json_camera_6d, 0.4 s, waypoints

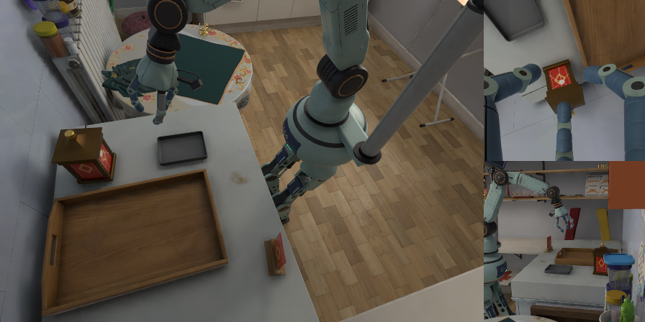R -228 -130 642, -34 65 68, -52 47 -71, 51, tips 0 -37 147, 28 16 147, -28 16 147. Base. Camera 775, 7 -53 -85
{"arm": {"position": [-0.228, -0.130, 0.642], "rotation": [0.783, 0.596, -0.178, -0.519, 0.470, -0.714], "gripper": 0.051, "thumb": [0.000, -0.037, 0.147], "index": [0.028, 0.016, 0.147], "middle": [-0.028, 0.016, 0.147]}, "base": [0.000, 0.000, 0.000]}

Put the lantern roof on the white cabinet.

{"arm": {"position": [-0.337, -0.117, 0.646], "rotation": [0.478, 0.790, -0.383, -0.723, 0.106, -0.683], "gripper": 0.044, "thumb": [0.000, -0.030, 0.147], "index": [0.026, 0.015, 0.147], "middle": [-0.026, 0.015, 0.147]}, "base": [0.000, 0.000, 0.000]}
